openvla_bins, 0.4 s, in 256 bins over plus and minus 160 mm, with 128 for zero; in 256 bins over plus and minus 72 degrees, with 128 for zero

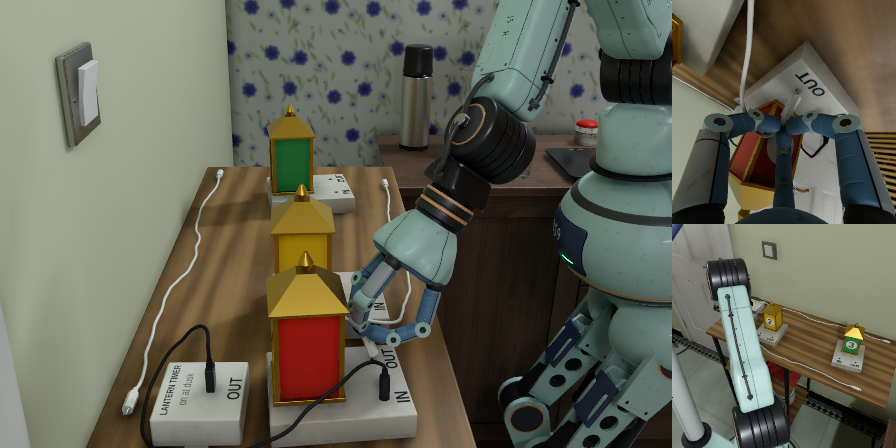R 29 121 779, -54 83 11, 40 37 -84, 2, tips 0 -13 133, 9 6 132, -4 2 133. Base. Camera 493, 1 -92 -40

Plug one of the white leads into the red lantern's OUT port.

128 131 129 128 128 128 0 128 128 128 128 128 128 128 128 128 128 128 128
